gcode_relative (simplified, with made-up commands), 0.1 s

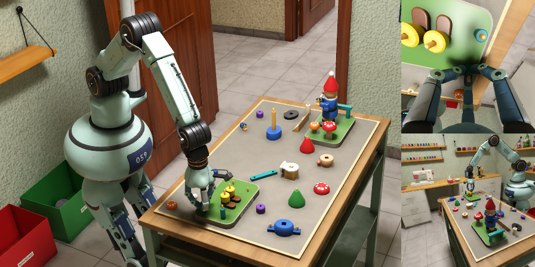R 473 -205 61, 1 0 -100, -27 -96 0, 11, tips 0 -13 146, 13 7 146, -11 6 146. Base. Camera 1229 -1314 1126, -47 71 -52, 86 51 -9

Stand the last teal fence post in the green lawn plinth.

G91 G1 X0.0 Y0.0 Z0.0 A0.0 B0.0 C-0.5 S12.7
M100 (thumb) 0.0 -3.1 0.1
M100 (index) 3.1 1.1 0.0
M100 (middle) -3.2 2.1 0.1
